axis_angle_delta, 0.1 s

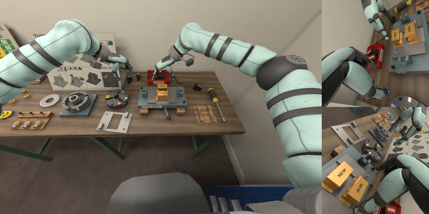R 576 -59 150, -1 -1 -100, 9 100 -1, 59, tips 13 -10 103, 13 86 105, 5 37 63. L 569 112 183, 0 -1 -100, -59 81 0, 29, tips 12 -10 104, 12 -68 106, 5 -36 62. Base. Camera 157 -8 490, 59 -7 -80, -9 -100 2

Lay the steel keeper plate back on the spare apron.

right position: -0.8 1.3 0.1; rotation: 0.12 0.11 -0.99 7.0; gripper: 3.8; thumb: 0.0 1.7 0.2; index: 0.0 -1.1 0.1; middle: 0.0 0.0 0.0
left position: -1.2 1.0 -0.2; rotation: -0.29 0.20 0.94 3.3; gripper: 2.2; thumb: 0.0 -0.5 0.0; index: 0.1 0.3 0.0; middle: 0.0 0.0 0.0
base: 0.0 0.0 0.0
